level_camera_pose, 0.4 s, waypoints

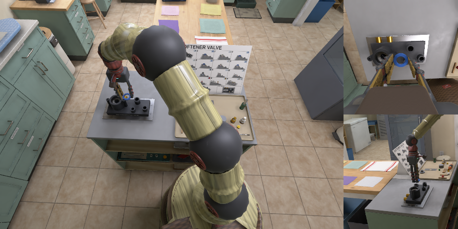R -246 713 556, 1 100 -1, 100 -1 -4, 46. Camera 861, 0 86 52, 100 0 0
R439678389501600499600499496046

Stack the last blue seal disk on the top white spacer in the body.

R422682389500600499600500496043
